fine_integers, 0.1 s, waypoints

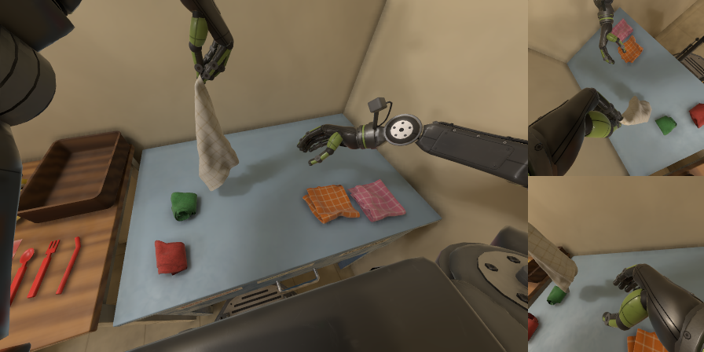R 423 -239 1002, -6 79 -61, 100 1 -9, 57, tips 15 11 124, 21 83 125, 4 83 125, -12 83 122, -27 84 109. L 508 -2 1205, 0 48 -88, 2 88 48, 0, tips 12 -46 123, 22 -48 125, 3 -50 127, -13 -47 122, -27 -49 109. Base. Head -15 52. Camera 95 -22 1376, 59 -16 -79, -26 -97 0
42342,-23865,100236,-16738,-16228,-7356,5672,1531,1092,12409,2079,8279,12516,367,8251,12514,-1234,8293,12153,-2737,8431,10905,50802,-159,120502,-328,-30431,-7730,0,1166,-4552,12327,2179,-4826,12502,272,-5028,12685,-1287,-4726,12181,-2738,-4873,10898,0,0,0,-2632,9090

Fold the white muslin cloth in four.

42731,-23360,100451,-16276,-15881,-7840,5725,1538,1068,12409,2074,8337,12510,372,8261,12512,-1230,8316,12154,-2731,8552,10904,50055,-516,120549,-3808,-30739,-7853,0,2163,-8562,9818,1814,-2338,11122,574,-3396,11751,-1285,-4774,12177,-2712,-4906,10872,-58,3,0,-2799,9090
